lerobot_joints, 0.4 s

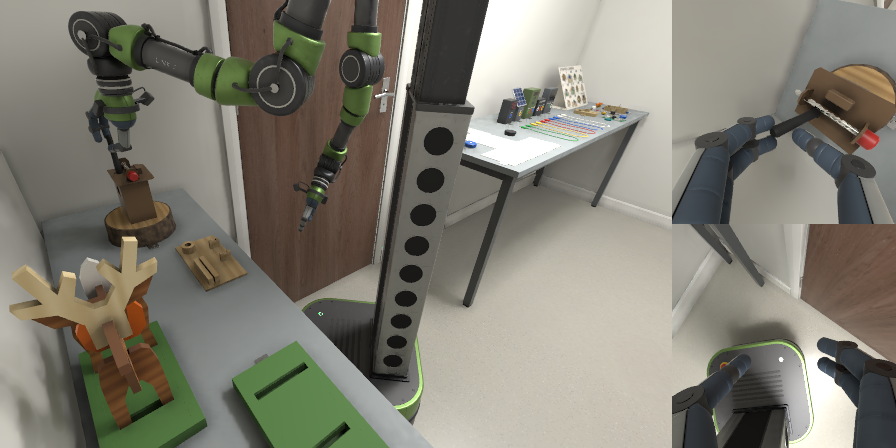R joints 40 -9 35 55 -59 4, 230 -201 652, 32 5 -95, -7 -99 -7, 70, tips 0 -44 145, 12 43 146, -12 43 146. L joints -3 12 94 0 -106 -22, 617 160 1041, 58 -27 -77, -69 33 -64, 16, tips 0 17 145, 12 -18 147, -12 -14 145. Torso joints 816. Base. Camera 49 871 1312, 5 -85 -52, -99 -9 5
{"right_j1.pos": 39.9, "right_j2.pos": -9.0, "right_j3.pos": 35.1, "right_j4.pos": 55.4, "right_j5.pos": -58.8, "right_j6.pos": 4.0, "right_grip.pos": 55, "right_thumb_x.pos": 0.0, "right_thumb_y.pos": -43.9, "right_thumb_z.pos": 145.2, "right_index_x.pos": 11.5, "right_index_y.pos": 42.8, "right_index_z.pos": 146.3, "right_middle_x.pos": -11.5, "right_middle_y.pos": 43.0, "right_middle_z.pos": 146.1, "left_j1.pos": -3.1, "left_j2.pos": 12.3, "left_j3.pos": 93.8, "left_j4.pos": -0.5, "left_j5.pos": -106.2, "left_j6.pos": -22.5, "left_grip.pos": 13, "left_thumb_x.pos": 0.0, "left_thumb_y.pos": 17.3, "left_thumb_z.pos": 144.6, "left_index_x.pos": 11.5, "left_index_y.pos": -18.4, "left_index_z.pos": 146.9, "left_middle_x.pos": -11.5, "left_middle_y.pos": -14.1, "left_middle_z.pos": 145.2, "t1.pos": 815.9, "forward.pos": 0.0, "left.pos": 0.0, "turn_left.pos": 0.0}

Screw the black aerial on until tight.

{"right_j1.pos": 39.9, "right_j2.pos": -9.0, "right_j3.pos": 35.0, "right_j4.pos": 55.4, "right_j5.pos": -58.8, "right_j6.pos": 4.0, "right_grip.pos": 56, "right_thumb_x.pos": 0.0, "right_thumb_y.pos": -44.1, "right_thumb_z.pos": 145.2, "right_index_x.pos": 11.5, "right_index_y.pos": 43.1, "right_index_z.pos": 146.3, "right_middle_x.pos": -11.5, "right_middle_y.pos": 42.7, "right_middle_z.pos": 146.1, "left_j1.pos": -13.6, "left_j2.pos": 13.8, "left_j3.pos": 91.5, "left_j4.pos": -0.2, "left_j5.pos": -105.3, "left_j6.pos": 43.1, "left_grip.pos": 16, "left_thumb_x.pos": 0.0, "left_thumb_y.pos": 19.4, "left_thumb_z.pos": 145.6, "left_index_x.pos": 11.5, "left_index_y.pos": -18.9, "left_index_z.pos": 146.1, "left_middle_x.pos": -11.5, "left_middle_y.pos": -17.1, "left_middle_z.pos": 146.2, "t1.pos": 815.9, "forward.pos": 0.0, "left.pos": -0.1, "turn_left.pos": 0.0}
